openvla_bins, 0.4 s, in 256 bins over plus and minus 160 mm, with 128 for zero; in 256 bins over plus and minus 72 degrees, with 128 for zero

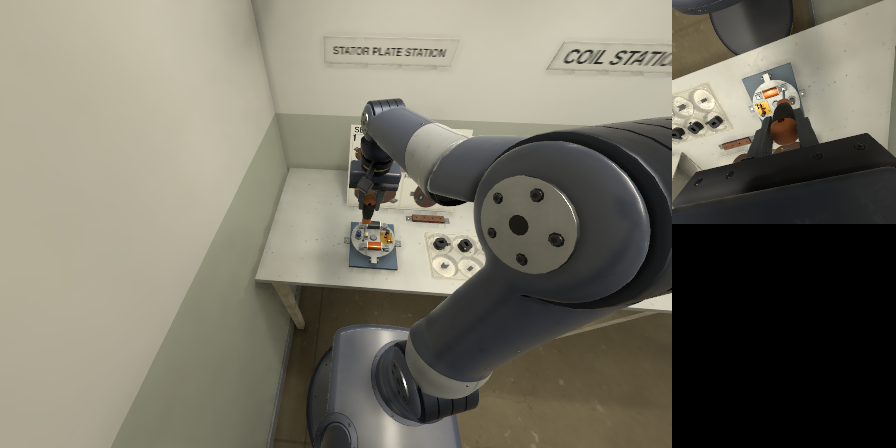R 87 -51 587, 0 62 79, -100 -8 5, 31. Base. Head 6 53. Camera 1531, 0 -61 -79

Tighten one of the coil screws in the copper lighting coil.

130 129 132 128 128 128 0 128 128 128 128 128
